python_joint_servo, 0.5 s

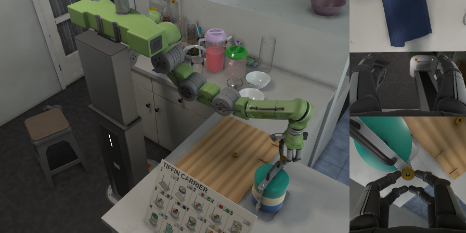R joints 84 50 24 38 120 147 -10, 141 -794 205, 0 0 -100, 70 71 -1, 26, tips 18 -20 147, 18 22 147, -18 8 143, -18 -7 143. L joints 10 -25 89 53 71 -160 150, 459 263 151, 0 0 -100, 0 -100 0, 126, tips 18 74 147, 18 -74 147, -18 -74 147, -18 74 147. Torso joints 704. Base. Camera -818 -1088 1253, 54 52 -66, 66 -75 -5
right.servo_j([1.468, 0.879, 0.424, 0.666, 2.094, 2.573, -0.167])
right.gripper.move(0.026)
right.move_thumb(0.018, -0.020, 0.147)
right.move_index(0.018, 0.022, 0.147)
right.move_middle(-0.018, 0.008, 0.143)
right.move_ring(-0.018, -0.007, 0.143)
left.servo_j([0.176, -0.435, 1.548, 0.931, 1.231, -2.792, 2.626])
left.gripper.move(0.126)
left.move_thumb(0.018, 0.074, 0.147)
left.move_index(0.018, -0.074, 0.147)
left.move_middle(-0.018, -0.074, 0.147)
left.move_ring(-0.018, 0.074, 0.147)
torso.move(0.704)
base.move(0.000, 0.000, 0.000)

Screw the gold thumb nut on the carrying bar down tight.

right.servo_j([1.460, 0.699, 0.776, 0.464, 2.155, 2.505, -1.319])
right.gripper.move(0.030)
right.move_thumb(0.018, -0.023, 0.146)
right.move_index(0.018, 0.023, 0.146)
right.move_middle(-0.018, 0.022, 0.146)
right.move_ring(-0.018, -0.022, 0.147)
left.servo_j([0.175, -0.436, 1.549, 0.931, 1.231, -2.792, 2.627])
